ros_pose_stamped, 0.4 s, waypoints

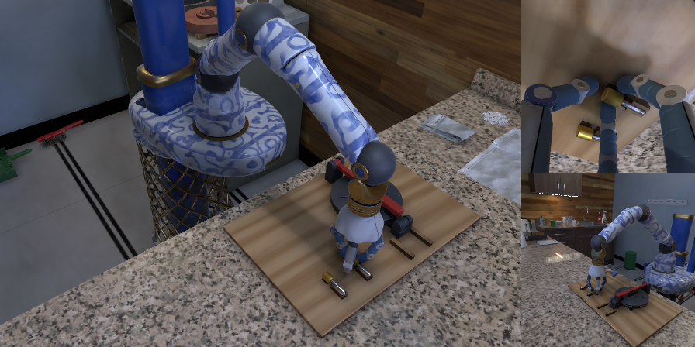R 599 -136 866, 0 -1 -100, 99 -17 0, 24, tips 0 -20 146, 17 10 146, -18 10 146. Base. Camera 842 -675 1583, -51 55 -66, 73 68 1
pose: {position: {x: 0.5989, y: -0.1359, z: 0.8664}, orientation: {x: 0.764, y: 0.645, z: -0.001, w: 0.004}}
gripper: {position: 0.0243}
thumb: {thumb_x: 0.0000, thumb_y: -0.0203, thumb_z: 0.1463}
index: {index_x: 0.0171, index_y: 0.0101, index_z: 0.1462}
middle: {middle_x: -0.0177, middle_y: 0.0101, middle_z: 0.1465}
base: {forward: 0.0000, left: 0.0000, turn_left: 0.000}

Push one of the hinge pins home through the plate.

pose: {position: {x: 0.5989, y: -0.1358, z: 0.8639}, orientation: {x: 0.764, y: 0.645, z: -0.002, w: 0.004}}
gripper: {position: 0.0134}
thumb: {thumb_x: 0.0000, thumb_y: -0.0142, thumb_z: 0.1463}
index: {index_x: 0.0118, index_y: 0.0072, index_z: 0.1463}
middle: {middle_x: -0.0120, middle_y: 0.0073, middle_z: 0.1465}
base: {forward: -0.0001, left: -0.0001, turn_left: 0.000}
